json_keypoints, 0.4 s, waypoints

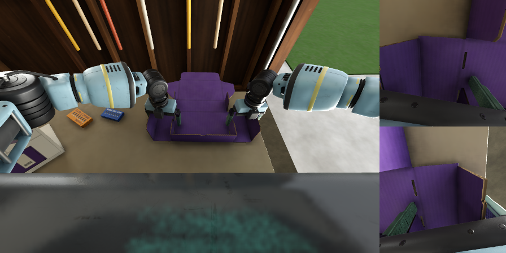R 499 -225 876, -1 6 -100, 12 -99 -7, 110. L 505 106 874, 1 -4 -100, -18 -98 4, 110. Base. Head 0 56. Camera 121 0 1399, 56 0 -83, 0 -100 0
{"right": {"points": [500.4, -232.5, 996.0, 491.7, -160.3, 880.4, 507.2, -289.1, 872.0]}, "left": {"points": [504.5, 110.2, 994.4, 493.2, 41.7, 876.9, 517.1, 169.3, 872.1]}, "base": [0.0, 0.0, 0.000], "head": [-0.001, 0.977]}

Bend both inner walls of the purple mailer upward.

{"right": {"points": [501.1, -222.3, 993.5, 491.8, -147.1, 880.1, 507.9, -275.5, 868.0]}, "left": {"points": [504.9, 98.9, 993.3, 492.8, 28.6, 877.0, 517.6, 156.0, 870.1]}, "head": [0.000, 0.977]}
